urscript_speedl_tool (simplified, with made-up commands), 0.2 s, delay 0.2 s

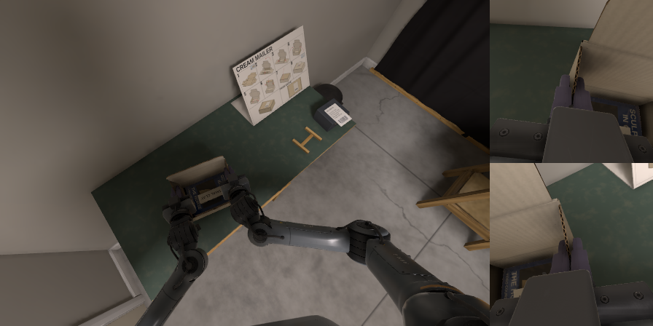R -63 722 258, -30 53 79, 94 2 34, 6. L -253 720 180, -37 53 77, 90 -2 44, 7. Base. Head -8 68. Camera 884, 0 93 37, 100 0 0

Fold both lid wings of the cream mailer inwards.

right: speedl(in_tool([-0.069, 0.006, -0.024, 0.02, 0.64, 0.02]), a=5)
right: rq_move(255)
left: speedl(in_tool([-0.065, -0.005, -0.023, -0.02, 0.65, 0.00]), a=5)
left: rq_move(255)
set_base([0.000, 0.000, 0.00])
set_head([0.00, 0.00])
